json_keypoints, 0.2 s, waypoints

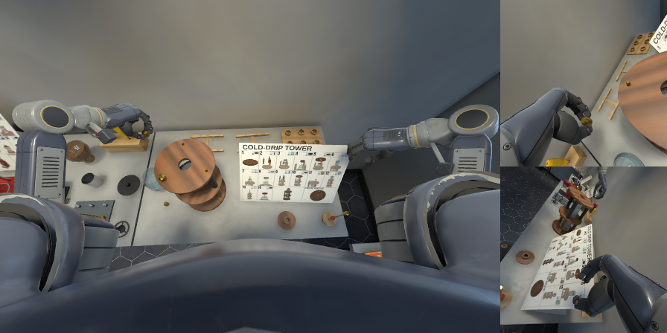R 334 -368 312, 2 5 -100, 34 94 5, 33, tips 15 23 124, 24 70 125, 7 70 125, -10 40 66, -22 39 59. L 451 325 335, 5 -2 -100, -86 50 -5, 12, tips 15 -32 125, 24 -58 126, 6 -60 125, -10 -43 57, -22 -41 52. Base. Head -3 66. Camera 92 -3 828, 41 -2 -91, -5 -100 0
{"right": {"points": [331.4, -373.2, 432.0, 324.5, -392.4, 310.8, 342.7, -342.9, 313.5], "thumb": [15.4, 22.6, 124.1], "index": [23.8, 70.5, 125.0], "middle": [6.5, 70.3, 125.3], "ring": [-10.0, 40.5, 66.1], "little": [-21.8, 39.3, 59.2]}, "left": {"points": [444.4, 326.7, 454.7, 436.9, 332.7, 334.1, 464.5, 316.7, 335.8], "thumb": [14.6, -32.3, 124.5], "index": [24.2, -58.4, 125.5], "middle": [6.1, -59.9, 125.2], "ring": [-10.1, -42.6, 57.3], "little": [-21.8, -40.9, 52.5]}, "base": [0.0, 0.0, 0.000], "head": [-0.051, 1.150]}

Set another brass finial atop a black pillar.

{"right": {"points": [331.1, -374.3, 432.5, 324.2, -393.8, 311.3, 342.5, -343.7, 314.0], "thumb": [15.2, 21.6, 124.7], "little": [-21.5, 39.3, 59.3]}, "left": {"points": [420.3, 238.6, 484.7, 417.6, 240.9, 364.4, 434.8, 230.8, 365.5], "thumb": [15.5, -39.7, 122.7], "index": [23.0, -54.4, 124.4], "middle": [6.0, -56.8, 124.0], "ring": [-10.3, -42.8, 57.0], "little": [-21.5, -40.9, 52.5]}, "base": [0.6, -0.1, 0.000], "head": [-0.049, 1.144]}
